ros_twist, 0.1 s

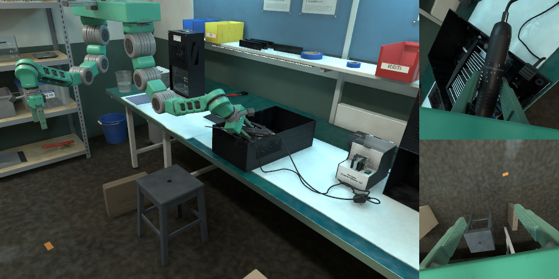R 470 77 898, 0 0 -100, 0 -100 0, 104. L -142 828 912, -70 15 -70, 71 30 -64, 39. Base. Camera 799 1557 1454, -62 -65 -44, -72 69 1

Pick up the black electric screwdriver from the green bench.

right_twist: {linear: {x: 0.000, y: 0.000, z: 0.000}, angular: {x: 0.00, y: 0.00, z: 0.00}}
right_gripper: {position: 0.104}
left_twist: {linear: {x: 0.000, y: 0.000, z: 0.000}, angular: {x: 0.00, y: 0.00, z: 0.00}}
left_gripper: {position: 0.030}
cmd_vel: {linear: {x: 0.000, y: 0.000}, angular: {z: 0.00}}
